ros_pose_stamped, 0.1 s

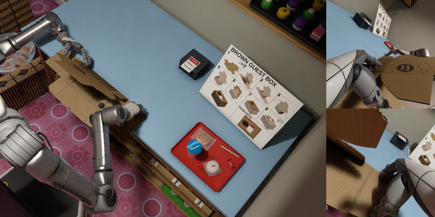R 545 -214 818, 3 6 -100, 100 0 3, 85, tips 10 0 134, 25 101 136, 7 101 136, -11 101 131. L 539 167 883, -69 -67 -25, -71 69 12, 104, tips 9 10 133, 25 -112 135, 6 -113 135, -12 -113 131. Base. Camera 14 -765 2213, 42 29 -86, 67 -73 8
right_pose: {position: {x: 0.5450, y: -0.2138, z: 0.8176}, orientation: {x: -0.707, y: -0.707, z: -0.033, w: 0.012}}
right_gripper: {position: 0.0845}
right_thumb: {thumb_x: 0.0104, thumb_y: 0.0001, thumb_z: 0.1335}
right_index: {index_x: 0.0251, index_y: 0.1006, index_z: 0.1355}
right_middle: {middle_x: 0.0065, middle_y: 0.1011, middle_z: 0.1358}
right_ring: {ring_x: -0.0113, ring_y: 0.1014, ring_z: 0.1315}
left_pose: {position: {x: 0.5392, y: 0.1669, z: 0.8835}, orientation: {x: 0.343, y: -0.713, z: 0.194, w: 0.580}}
left_gripper: {position: 0.1037}
left_thumb: {thumb_x: 0.0088, thumb_y: 0.0099, thumb_z: 0.1329}
left_index: {index_x: 0.0252, index_y: -0.1120, index_z: 0.1350}
left_middle: {middle_x: 0.0064, middle_y: -0.1132, middle_z: 0.1353}
left_ring: {ring_x: -0.0117, ring_y: -0.1134, ring_z: 0.1311}
base: {forward: 0.0000, left: 0.0000, turn_left: 0.000}

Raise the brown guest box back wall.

right_pose: {position: {x: 0.5442, y: -0.2133, z: 0.8086}, orientation: {x: -0.707, y: -0.707, z: -0.032, w: 0.016}}
right_gripper: {position: 0.0695}
right_thumb: {thumb_x: 0.0113, thumb_y: 0.0044, thumb_z: 0.1341}
right_index: {index_x: 0.0251, index_y: 0.1001, index_z: 0.1356}
right_middle: {middle_x: 0.0065, middle_y: 0.1021, middle_z: 0.1358}
right_ring: {ring_x: -0.0113, ring_y: 0.1009, ring_z: 0.1314}
left_pose: {position: {x: 0.5381, y: 0.1672, z: 0.8802}, orientation: {x: 0.332, y: -0.726, z: 0.187, w: 0.573}}
left_thumb: {thumb_x: 0.0091, thumb_y: 0.0095, thumb_z: 0.1334}
left_index: {index_x: 0.0253, index_y: -0.1125, index_z: 0.1348}
left_middle: {middle_x: 0.0063, middle_y: -0.1126, middle_z: 0.1352}
left_ring: {ring_x: -0.0129, ring_y: -0.1123, ring_z: 0.1314}
base: {forward: 0.0001, left: 0.0000, turn_left: 0.000}
